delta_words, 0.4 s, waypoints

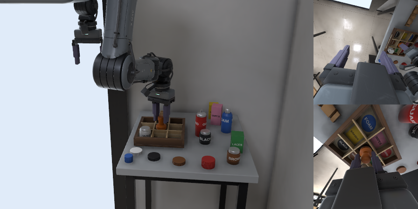R 17 480 1118, 0 100 1, 85 0 -52, 34. L -259 267 1186, 0 100 0, 99 0 -11, 94. Base. Camera 555, 0 35 94, 100 0 0

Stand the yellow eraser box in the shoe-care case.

R right 3 up 21 away 2 tipaway 0 open 24 L right 0 B500500500
